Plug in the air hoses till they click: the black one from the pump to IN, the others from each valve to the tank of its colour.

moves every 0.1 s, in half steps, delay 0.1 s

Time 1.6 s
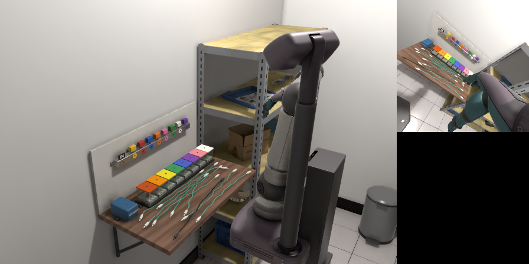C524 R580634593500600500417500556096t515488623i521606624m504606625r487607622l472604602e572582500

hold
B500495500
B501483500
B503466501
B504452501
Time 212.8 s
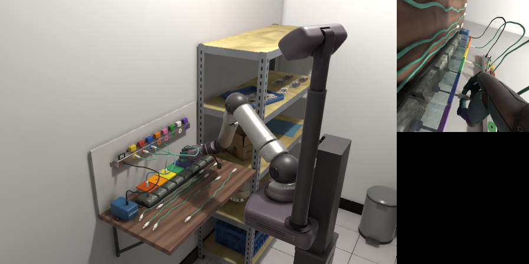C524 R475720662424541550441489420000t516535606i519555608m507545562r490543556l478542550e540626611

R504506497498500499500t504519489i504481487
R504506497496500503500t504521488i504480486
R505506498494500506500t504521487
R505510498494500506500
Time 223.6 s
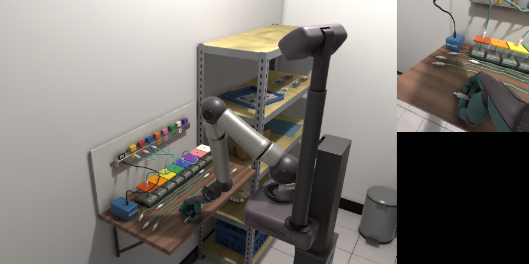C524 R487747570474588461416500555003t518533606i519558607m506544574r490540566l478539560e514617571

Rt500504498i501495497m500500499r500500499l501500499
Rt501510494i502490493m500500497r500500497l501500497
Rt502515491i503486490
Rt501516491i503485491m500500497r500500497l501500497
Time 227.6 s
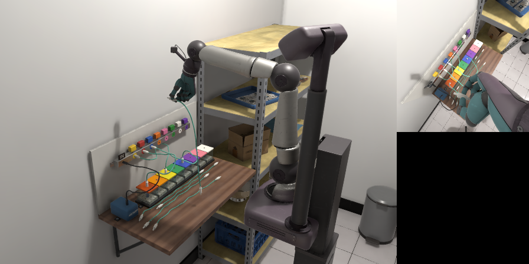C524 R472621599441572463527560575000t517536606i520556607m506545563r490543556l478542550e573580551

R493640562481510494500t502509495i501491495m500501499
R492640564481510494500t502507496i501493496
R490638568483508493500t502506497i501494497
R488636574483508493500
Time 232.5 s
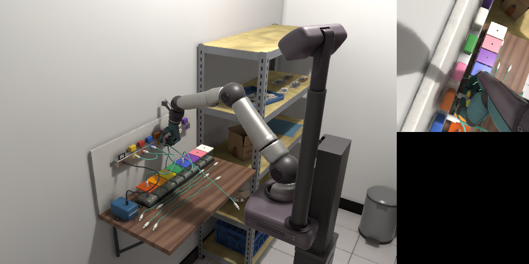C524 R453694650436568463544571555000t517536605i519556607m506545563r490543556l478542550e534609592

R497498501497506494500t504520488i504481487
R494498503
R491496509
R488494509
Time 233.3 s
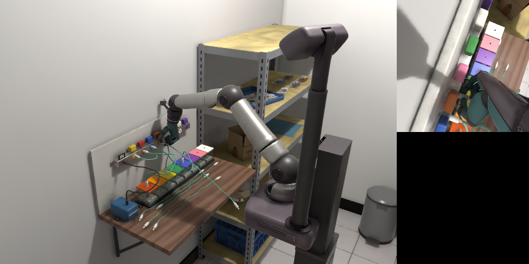C524 R451694651438569464548570553000t515536605i519556608m506545563r490543556l478542550e531612592

hold
hold
R497492501
R505492496
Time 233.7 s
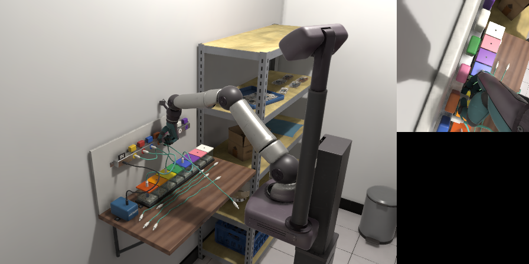C524 R451694651438569464548570553000t515537605i519557608m506545563r490543556l478542550e531613593

R506492494
hold
hold
hold
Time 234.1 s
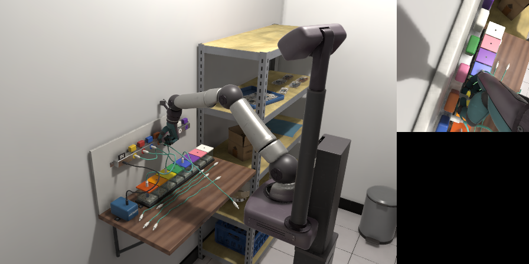C524 R451694651437569464548570553000t516537606i519556608m506545563r490543556l478542550e531611592

hold
Rt502515491i503484490
Rt501505497i501494497
Rt500499500i500501500
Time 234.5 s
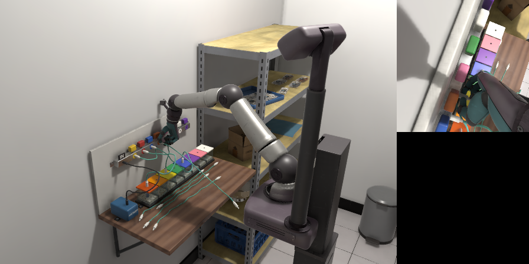C524 R451693651437569464547570553000t516537606i519557609m506545563r490543556l478542550e532611592

Rt500496500i499503499
Rt500494502i500504499
Rt501495501i500504499m500499505r500498504l500498504
R503500499i500503499m500498507l500499503
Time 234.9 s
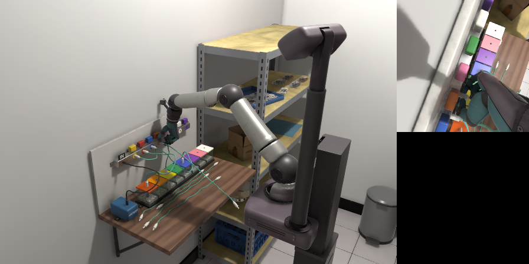C524 R451693651437569464547570553006t516533607i518562608m506545563r490543556l478542551e532611592

Rm500499508r500498507l501498506
Ri499500500m500500506r500500504l501499503
Rm500501504r500500502
R505500498i500499500m500500502r500500502l500500502
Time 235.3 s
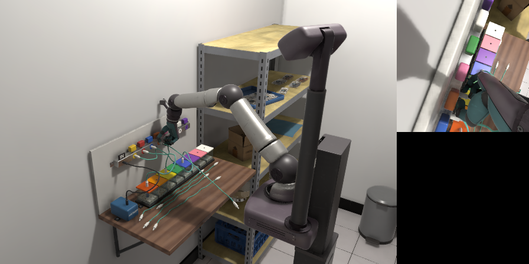C524 R451693651437569464547570553008t517531607i518564608m506543572r490541562l478539556e532611592

R512500495503498504500m500500502
R520502488503494506500m500500501r500500502
R527502485505492507500r500500502l501500502
R530504483505490507500
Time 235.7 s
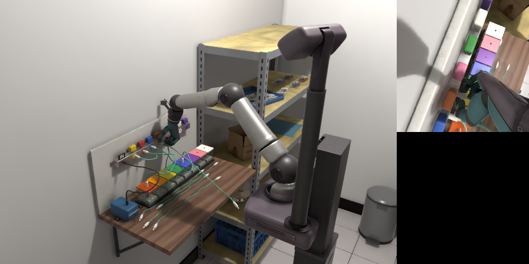C524 R453693650437568464545571554008t517531607i518564608m506543574r490541564l478539558e533610591

R523502488r500499501
hold
hold
hold
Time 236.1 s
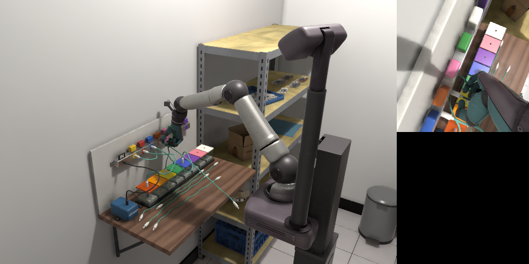C524 R456694648436567463541571557008t517531607i518564608m506543574r490540566l479539559e536606590

hold
R510488503t500497500i500502500
R519478506502498501500
R532466509510494499500t500498500
R540460506522486494500
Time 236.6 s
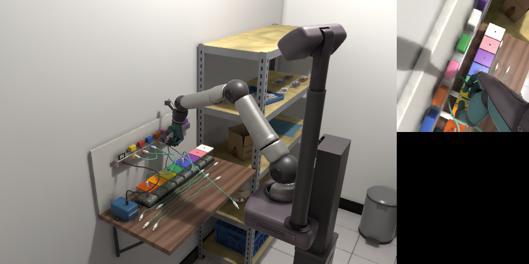C524 R457692649436568463541571558011t517529607i518565608m506543574r490540566l479539559e537606590

R540464502537478491500
R534472492549470486500
R534480485557466484500
R538484478560462483500
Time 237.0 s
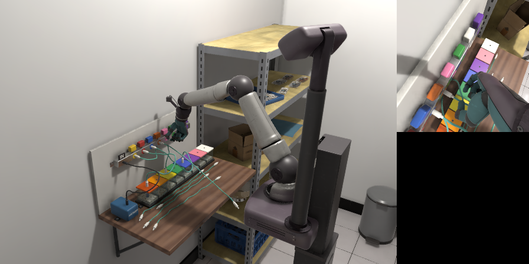C524 R463688649444577469537557574011t517528607i518566608m506543574r490540566l479539560e540600584

R545486473559458480500
R551488467557454477500
R553490463555452476500
R555494460551452474500
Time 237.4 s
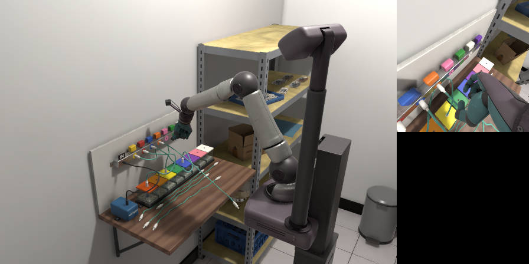C524 R470686646458589484522527594011t517528607i518566608m506543574r490540566l479539560e543593573

R557498459548450472500
R560502458544448470500
R562508459541444468500
R565512458536442468500
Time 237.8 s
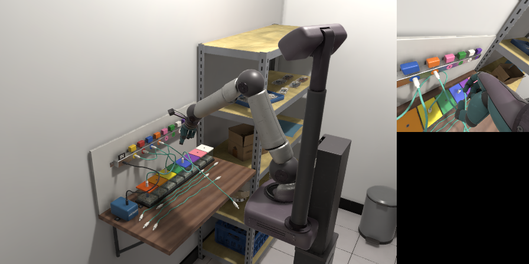C524 R479686641473596499498501600011t517528607i518566608m506543574r490540566l479539560e546588561

R568518460533442466500
R573524460527440465500
R574532461522438464500
R578536463518436464500
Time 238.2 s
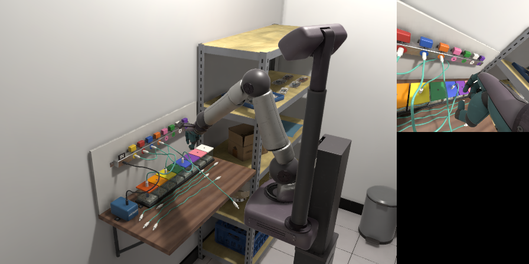C524 R489689635490599510467487593011t517528607i518566608m506543574r490540566l479539560e549586553

R580542464512434466500
R581548465510434466500
R583552466506432469500
R585554467502430471500
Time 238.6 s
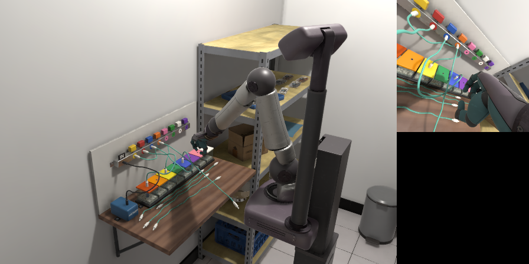C524 R501696630503599517435489575011t517528607i518566608m506543574r490540566l479539560e554584552

R585556467500428475500e518498533
R587558468497428477500
R588560467495428481500
R588560467493426484500
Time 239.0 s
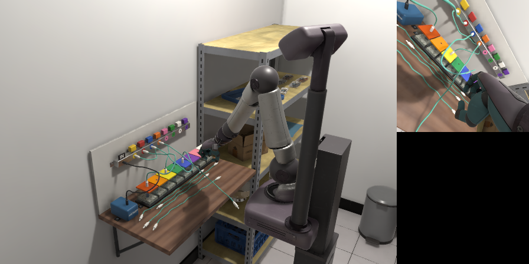C524 R514704626510597520411499546011t517528607i518566608m506543574r490540566l479539560e557584556

R589560468492426489500
R589562468493426492500
R584566469494426494500
R577568472495426497500
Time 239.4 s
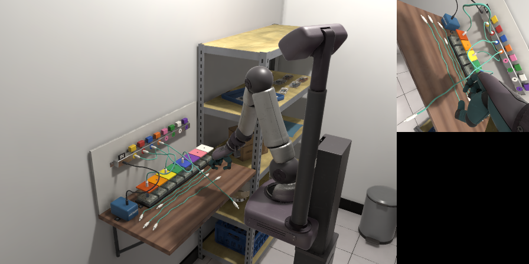C524 R527713621509597521401507509011t517528607i518566608m506543574r490540566l479539560e554586563

R566566477498424499500
R555560483499424502500
R542556487498424503500
R533554491498424503500
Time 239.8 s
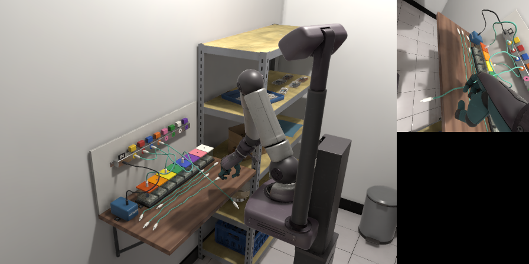C524 R536723618501598522405508470011t517528607i518566608m506543574r490540566l479539560e548592577

R522554494496424503500
R514552496495424504500
R507550499492426502500
R506546501490428501500
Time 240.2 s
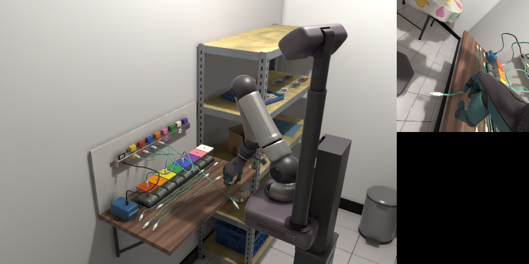C524 R539731617491598518424506435011t517528607i518566608m506543574r490540566l479539560e544601589

R503542502488434500500
R503534502491442500500
R504524500493460501500
R503512499
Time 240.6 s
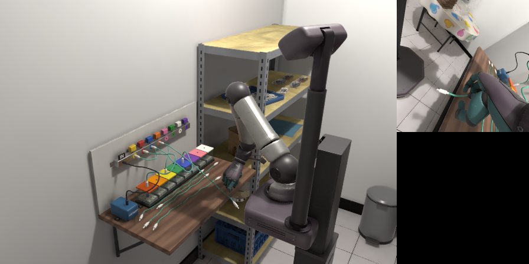C524 R539738617486599509451501413011t517528607i518566608m506543574r490540566l479539560e539610597

hold
hold
hold
R507514492503502504500
R512530484505502507500
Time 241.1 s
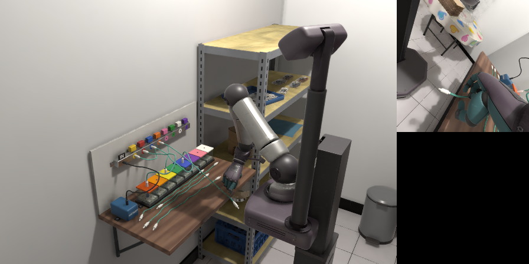C524 R540739617485599507457500410011t517528607i518566608m506543574r490540566l479539560e538612599

R519552474507504513500
R525566468509504517500
R525574468510504519500
R521572471510504519500
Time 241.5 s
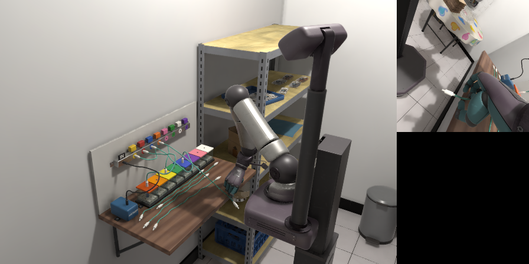C524 R541745615481598510455500411011t517528607i518566608m506543574r490540566l479539560e539616603

R508558482
R498544492
hold
hold
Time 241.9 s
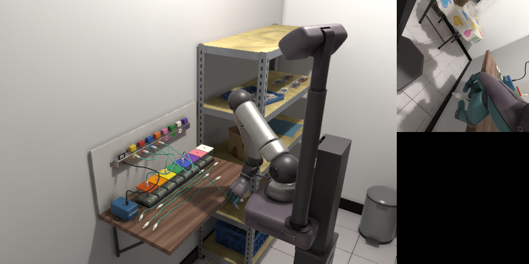C524 R543755611473595514454500411011t517528607i518566608m506543574r490540566l479539560e543623611

hold
hold
hold
Rt500505500i500495500
hold
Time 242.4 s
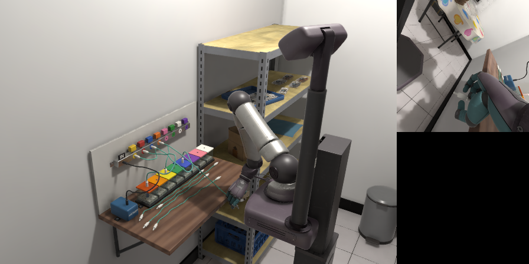C524 R542756612473595514454500411011t517529607i518565608m506543574r490540566l479539560e543624612

Ri500495500
Ri500495500
Rt500501500i501495500
Rt500498500i501495500
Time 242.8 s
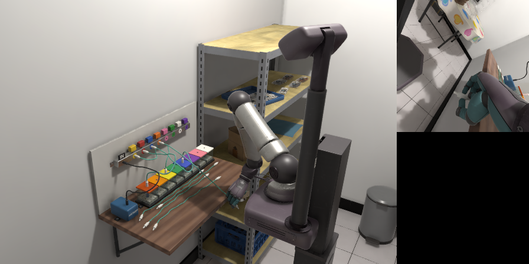C524 R542756612473595514454500411003t517533607i518559608m506543574r490540566l479539560e542624612

Rt500499499i500499499
Rt501506496i501494496m500500499r500500499l500500499
Rt502514493i502490493m500500497r500500497l500500497
Rt502516491i503486491
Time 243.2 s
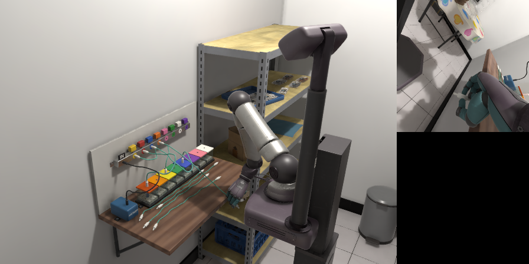C524 R542756612473595514454500411001t517534605i519556607m506543573r490540565l479539559e542624612

Rt502514493m500500497r500500497l501500497
Rt502515493i503485492m500500497r500500497l501501498
Rm500500497l501501498
Rt502515492i503485491m500500497r500500497l500500498
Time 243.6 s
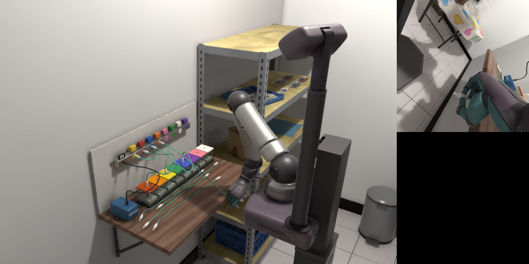C524 R542756612473595514454500411000t518535605i519556607m506543569r490540561l479540555e542624612

Rm500500497l500500498
Rm500500497r500501497l500500498
hold
R501492498m500501497l500501498
R501476498
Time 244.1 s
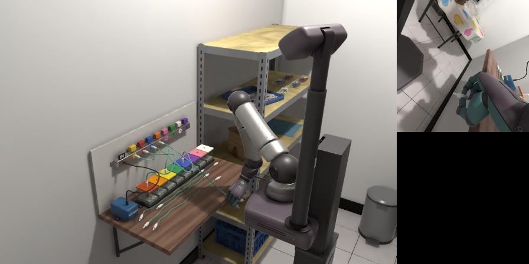C524 R542756612473595514454500411000t518535606i519555608m506543565r490541558l479540553e542624612

R492458498503500504500r499501499
R478444499504502509500
R454434497507504516500
R429424497509506521500m500501499r500501499l500501499
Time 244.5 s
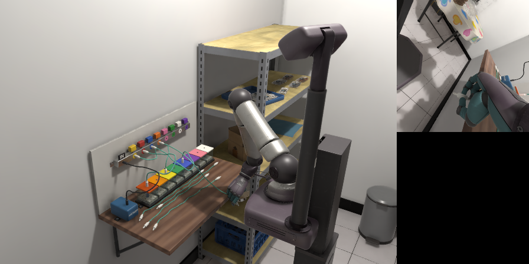C524 R541752612472595515453500411000t518535606i519555608m506544563r490541557l478541551e543620609

R407418494511506525500
R393414495512508527500
R385416493514508528500
R382416494516508529500
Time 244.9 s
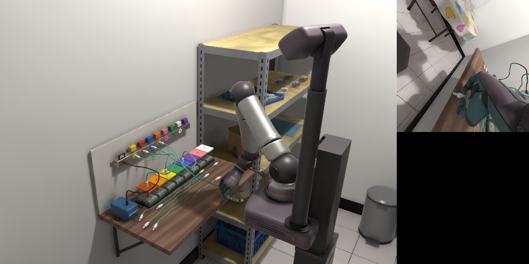C524 R529740611462590521451499413000t518535606i519555608m506545562r490542556l478542550e545610601

R382418494516508532500
R382418494518508533500
R379420494517508535500
R377424495519508536500
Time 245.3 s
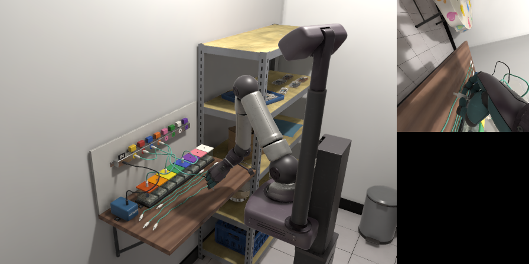C524 R510727611449581530447498415000t517535606i519555608m506545562r490542556l478542550e546601592

R375430499520508539500
R371438501521508540500
R368450506524508543500t502517491i503484490r500501500
R363462511524508543500
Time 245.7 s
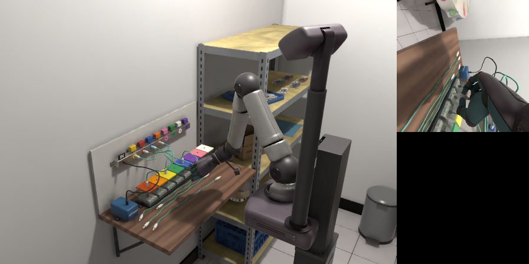C524 R490716611437567540444496417000t517535606i519555608m506545562r490542556l478542550e546598586

R363476515525508546500
R361488518525508546500
R362500526524506543500
R362510533521506537500
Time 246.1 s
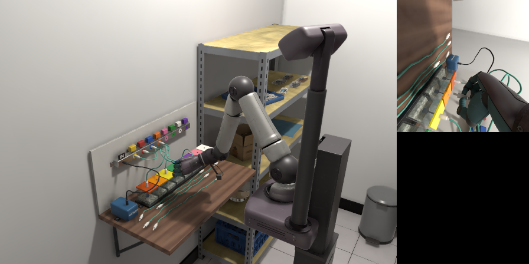C524 R469711613426546549442494419000t517535606i519555608m506545562r490543556l478542550e540603589

R382520535515504527500
R416528526
R454528517
R481518510
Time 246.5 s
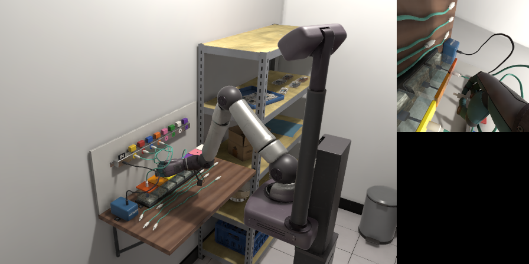C524 R449712618421529554441492419000t517535606i519555608m506545562r490543556l478542550e530614593

hold
hold
hold
hold
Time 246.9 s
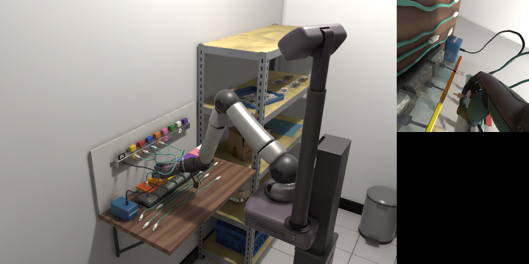C524 R447715619421527555441491419000t517535606i519555608m506545562r490543556l478542550e528618595

hold
hold
hold
R503498502
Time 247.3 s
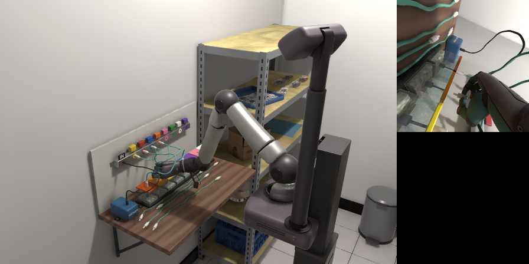C524 R447715619421527555441491419000t517535606i519555608m506545562r490543556l478542550e528618595

hold
hold
hold
hold
R503506499498500499500
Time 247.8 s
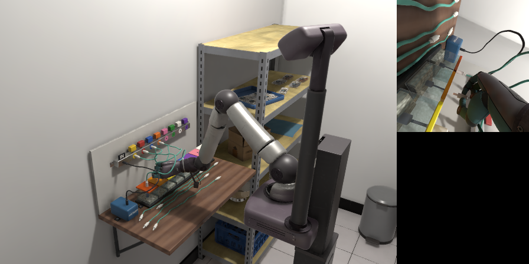C524 R447715620421527555441491419000t517535606i519555608m506545562r490543556l478542550e528618595

R504512497496500500500
R504516497
R503514499496500500500
R503512499
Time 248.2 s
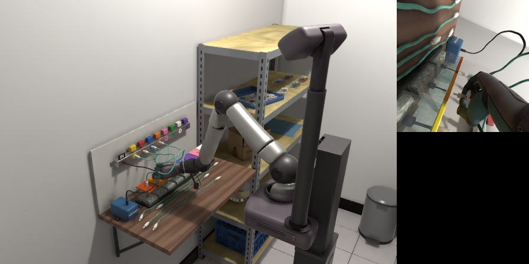C524 R447716619421528554441490420000t517535606i519555608m506545562r490543556l478542550e528619595

R503510499
R503510499
R503510499
R503510499
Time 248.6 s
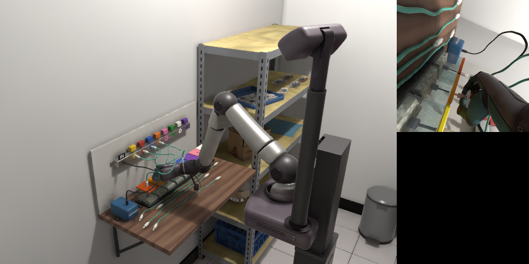C524 R447718619421529554441489420000t517535606i519555608m506545562r490543556l478542550e527620596

R503512499
hold
hold
hold
